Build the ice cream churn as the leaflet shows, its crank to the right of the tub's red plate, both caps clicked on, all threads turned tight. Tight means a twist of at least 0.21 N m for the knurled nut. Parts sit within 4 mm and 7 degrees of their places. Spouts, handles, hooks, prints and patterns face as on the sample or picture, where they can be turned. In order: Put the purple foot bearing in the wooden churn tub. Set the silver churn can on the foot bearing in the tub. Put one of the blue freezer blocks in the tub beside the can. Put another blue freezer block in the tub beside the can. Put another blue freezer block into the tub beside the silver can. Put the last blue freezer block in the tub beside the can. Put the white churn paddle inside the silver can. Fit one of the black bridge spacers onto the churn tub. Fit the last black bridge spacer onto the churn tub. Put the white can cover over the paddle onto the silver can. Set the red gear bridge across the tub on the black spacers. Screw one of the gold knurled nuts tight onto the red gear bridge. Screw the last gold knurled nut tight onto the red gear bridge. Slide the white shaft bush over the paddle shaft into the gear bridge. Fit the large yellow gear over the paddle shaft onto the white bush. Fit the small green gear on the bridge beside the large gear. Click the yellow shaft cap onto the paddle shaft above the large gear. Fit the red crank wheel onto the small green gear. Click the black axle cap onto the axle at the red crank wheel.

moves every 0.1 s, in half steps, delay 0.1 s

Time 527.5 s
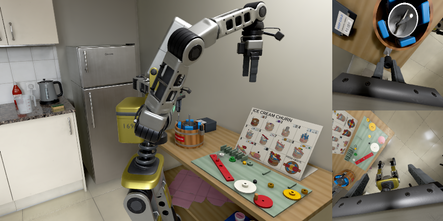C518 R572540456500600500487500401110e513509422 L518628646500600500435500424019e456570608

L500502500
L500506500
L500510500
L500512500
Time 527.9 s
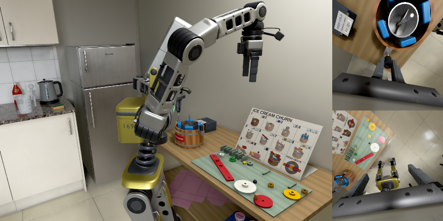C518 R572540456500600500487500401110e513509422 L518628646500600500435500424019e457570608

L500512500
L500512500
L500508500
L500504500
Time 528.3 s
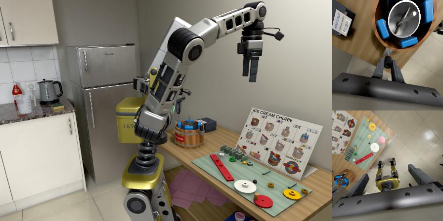C518 R572540456500600500487500401110e513509422 L518631646500600500435500424019e457571608

L500502500
hold
hold
L500508500
L500520500
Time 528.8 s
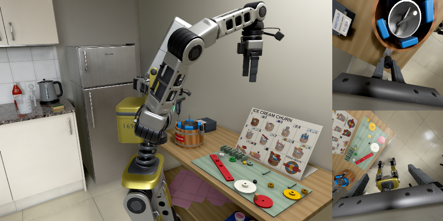C518 R572540456500600500487500401110e513509422 L518632646500600500435500424019e457571608

L500536500
L500548500
L502550500e506516505
L502540500e502516502
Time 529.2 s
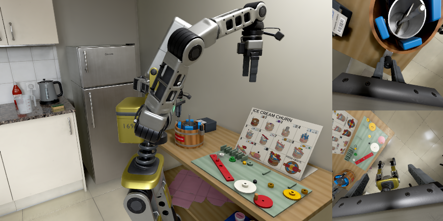C518 R572540455500600500487500401110e513509422 L518639646500600500435500424019e457572609

L500524500
L500512500
hold
hold
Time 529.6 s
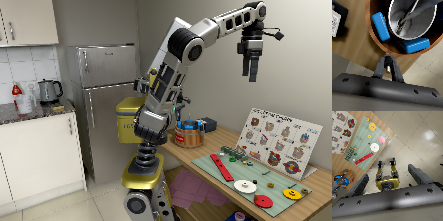C518 R572540456500600500487500401110e513509422 L518645646500600500435500424019e458574609

L500500500500500500516
hold
hold
hold
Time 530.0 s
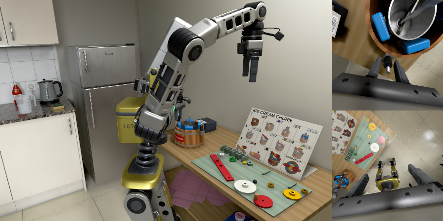C518 R572540456500600500487500401110e513509422 L518645646500600500435500424035e458574609

L500498500
L500488500
L500474500
L500454498
L505436492e494488495
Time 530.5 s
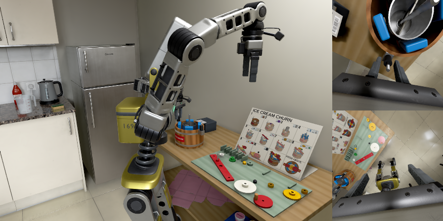C518 R572540456500600500487500401110e513509422 L518642646500600500435500424035e458573609

L512430475e494490495
L520436458
L528454436
L537470419
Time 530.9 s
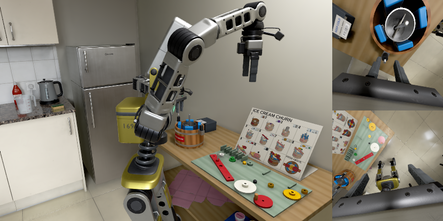C518 R572540456500600500487500401110e513509422 L521628640500600500435500424035e456570608

L542480409
L545488406e517502512
L545498404e529504517
L545506406e538502522
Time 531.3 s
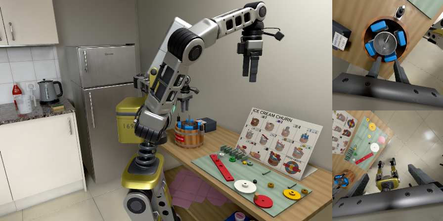C518 R572540455500600500487500401110e513509422 L529623621500600501435500424035e458568609

L545512406e546506526
L545516406498500500509
L545522406
L545526406
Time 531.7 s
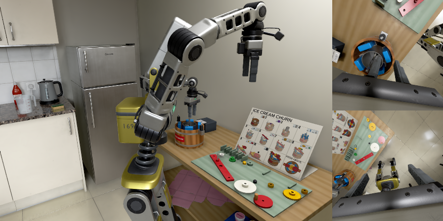C518 R572540456500600500487500401110e513509422 L539625600500600500435500424037e469569615

L543528407
L542530409
L542532409
L543532407
